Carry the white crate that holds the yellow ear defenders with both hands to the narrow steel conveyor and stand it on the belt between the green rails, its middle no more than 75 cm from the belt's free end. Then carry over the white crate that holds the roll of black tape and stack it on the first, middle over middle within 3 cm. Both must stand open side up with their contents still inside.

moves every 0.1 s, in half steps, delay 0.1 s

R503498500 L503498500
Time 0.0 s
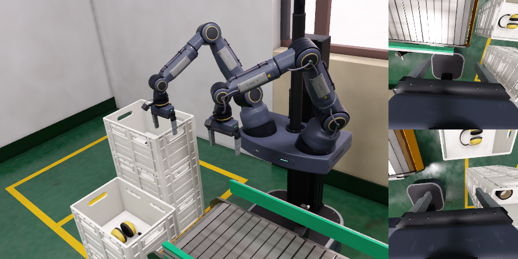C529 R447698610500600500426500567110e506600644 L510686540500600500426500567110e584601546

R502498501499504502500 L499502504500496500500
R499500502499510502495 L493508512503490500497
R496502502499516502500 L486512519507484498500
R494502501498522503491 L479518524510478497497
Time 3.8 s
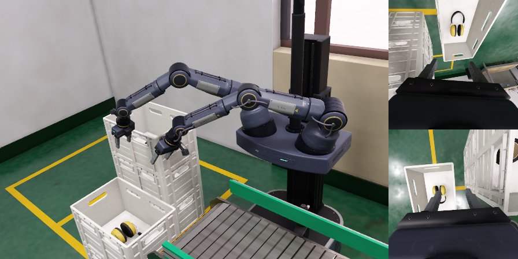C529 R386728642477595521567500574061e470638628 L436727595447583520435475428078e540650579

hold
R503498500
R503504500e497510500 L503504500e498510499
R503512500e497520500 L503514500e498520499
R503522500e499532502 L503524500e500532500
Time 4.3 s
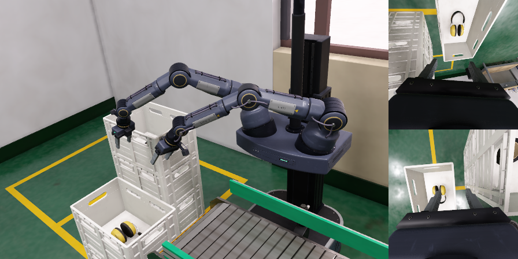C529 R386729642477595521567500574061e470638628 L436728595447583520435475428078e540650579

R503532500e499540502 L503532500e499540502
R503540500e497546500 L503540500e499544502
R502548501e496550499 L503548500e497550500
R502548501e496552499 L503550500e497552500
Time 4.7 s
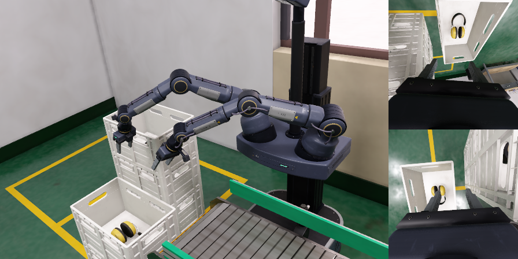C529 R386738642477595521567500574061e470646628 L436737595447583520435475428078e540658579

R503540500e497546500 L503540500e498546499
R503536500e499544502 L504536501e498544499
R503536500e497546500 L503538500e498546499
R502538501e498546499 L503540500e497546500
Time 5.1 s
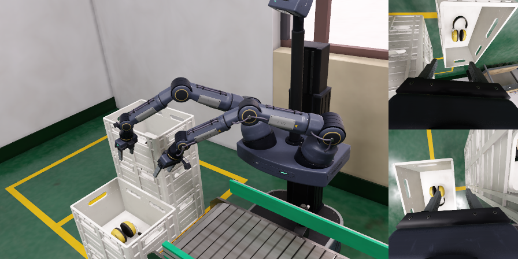C529 R386748642477595521567500574061e470656628 L436747595447583520435475428078e540668579

R503540500e497546500 L503542500e497548500
R503538500e497544500 L503538500e499544502
R502534501e497542500 L503534500e500542500
R503536500e497544500 L502536501e498544499
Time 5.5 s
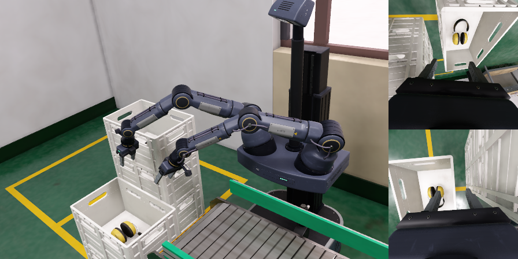C529 R386757642477595521567500574061e470665628 L436756595447583519435475428078e540677579

R503536500e497542500 L502536501e498544499
R503534500e498542499 L503534500e500542500
R502536501e497544500 L503536500e499544502
R503538500e497544500 L503538500e499544502
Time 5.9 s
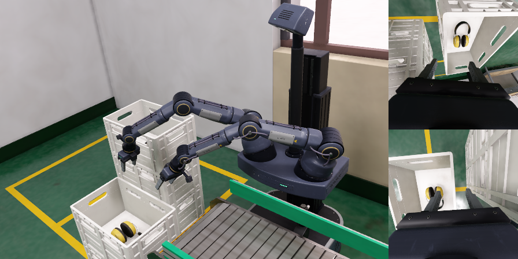C529 R386765642477595521567500574061e470673628 L436764595447583520435475428078e540686579

R503536500e497544500 L503538500e500542500
R501536498e497544500 L503536500e500544500
R500536500e497546500 L502538501e498544499
R502536501e497542500 L502536501e498544499
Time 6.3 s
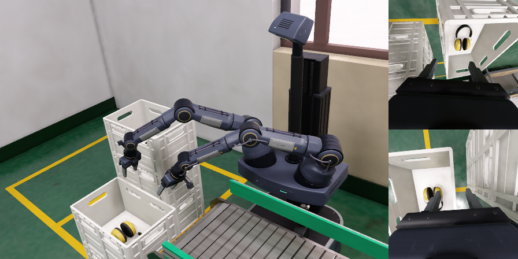C529 R386774642477595521567500574061e470682628 L436773595447583520435475428078e540694579

R503534500e499542502 L503536500e500542500
R503530500e500540500 L503530500e502540501
R502522501e502534501 L503522500e502534501
R502510501e500522500 L503510500e500520500
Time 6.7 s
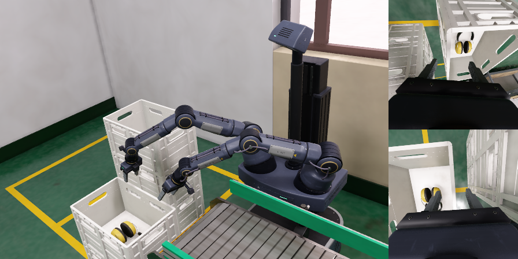C529 R386782642477595521567500574061e470690628 L436781595447583520435475428078e540703579

Re498510499
hold
hold
hold
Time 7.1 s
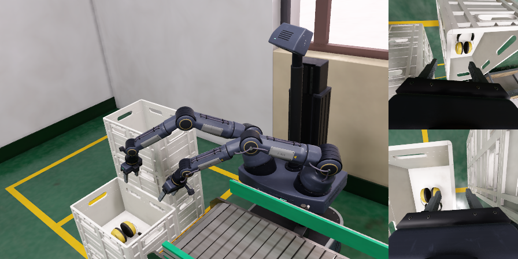C529 R386782642477595521567500575061e470693628 L436782595447583520435475428078e540704579

hold
R503514500500502500496 L501510498500500500496
R503532500500502500489 L501524498500500500489
R501552498 L500540500
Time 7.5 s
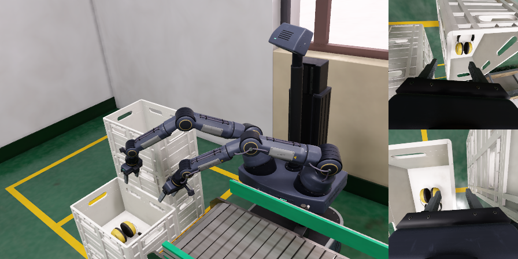C529 R386785642478595521567500574061e470693628 L436784595447583520435476428078e540705579

R501566498499500502481 L500552500500500500481
R503578500 L501560498
R501576498500500500490 L501558498499500502496
R501564498 L501550498
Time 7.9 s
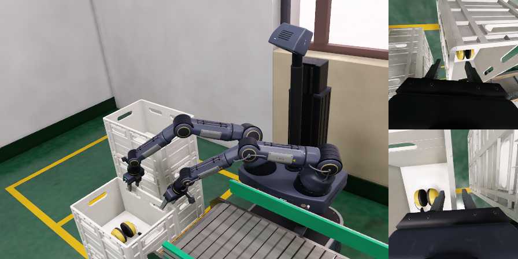C529 R386801641478595520567500574037e467702627 L436796595448583519435476428055e538713579

R503550500500500500491 L501540498500500500491
R501528498 L501522498
R501514498 L503510500
L502502501
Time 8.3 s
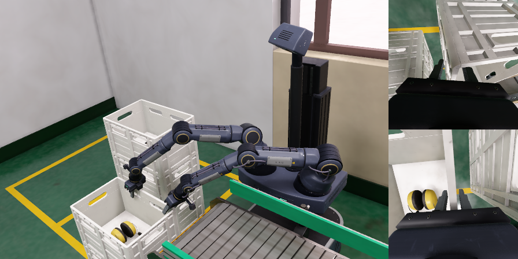C529 R386810641478595521567500574028e464710627 L435803594447583519435475428046e537720578

hold
hold
R502498501502500501472 L503498500500500500460
L503498500500500500460
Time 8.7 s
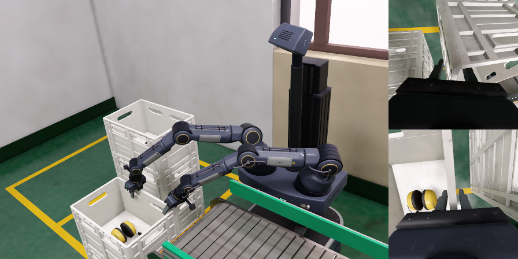C529 R386811641478595521567500574028e464711627 L435804595448583519435475428046e537721578

L503498500500500500460
hold
L503498500500500500460
L501498498500500500471
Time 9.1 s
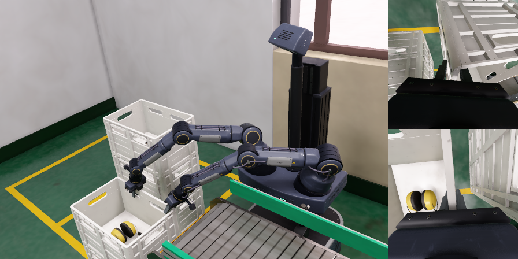C529 R386811641478595521567499574012e464711626 L436804595448583519435476428022e537721578

hold
hold
hold
hold
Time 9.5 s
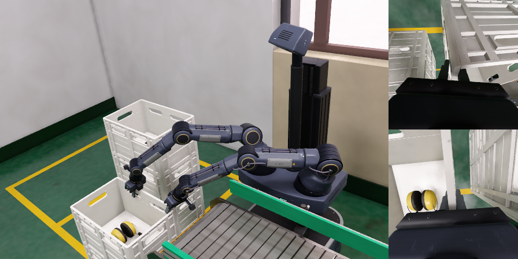C529 R386811641477595521567500574012e464710626 L436804595451584523433481428019e537722577

L495498496492498511500
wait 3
R502494501 L495496496
R502488501e498498503 L495488496e502478511
R502476501e498486503 L495476496e502468511
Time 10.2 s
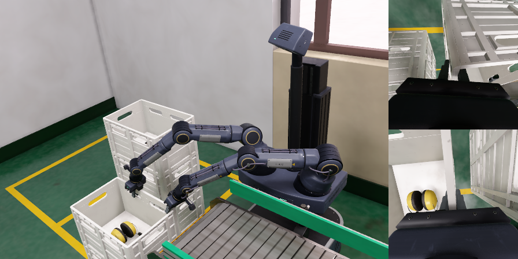C529 R386811641477595521567500574012e464710626 L436804595452585523433482428019e537723577

R500458500e498476503 L494460495e502456514
R499446502e500462503 L494448495e504446515
R500432500e503448502 L494440498e504440515
R498434499e502450504 L492444497e504444515
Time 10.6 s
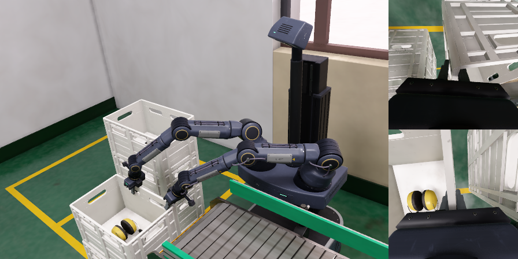C529 R386804641479595522567498574012e464705626 L437796595452585523433482428020e537716576

R498440499e502454504 L494448495e502448514
R498446499496502502500e499458504 L495450496486496515500e502446514
R500452500e499462504 L495454496e502452514
R502458501e499468504 L497462498490498513500e502462517
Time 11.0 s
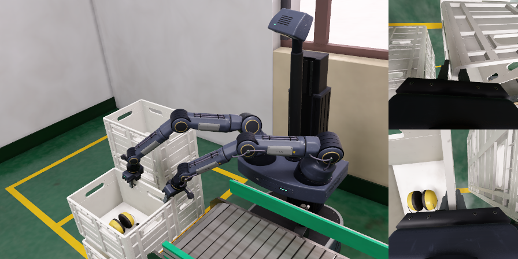C529 R386793641477595521567499574012e465694626 L436786595451584522434480428020e537705576

R503462500497504500500e496472502 L498466496e501466516
R503454500e499466502 L496458495e499458514
R501454498e499466504 L495458496e499458514
R500456500e498468506 L497460498e501460516
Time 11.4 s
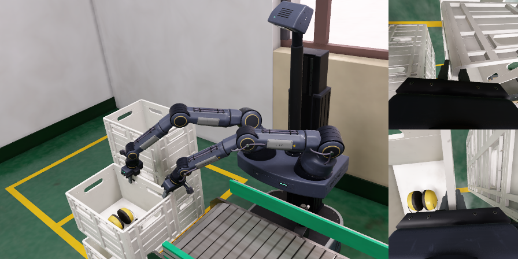C529 R386786641478595522567499574012e465686626 L436778595451584522433480428020e537697576

R502460501e498472503 L497464498e501462516
R503458500e498470503 L498462496e502462514
R503458500e496470505 L498464496e500464513
R501456498e498468503 L498462496e499462514
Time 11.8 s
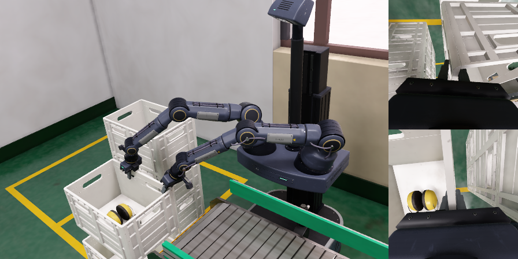C529 R386779641478595521567499574012e465679626 L436771595451584522433480428020e537690576

R500454500e498466503 L497458498e501460516
R503452500e496464505 L497456498e501458516
R503454500e496464505 L498458496e501460516
R503454500e498466503 L498458496e499458514
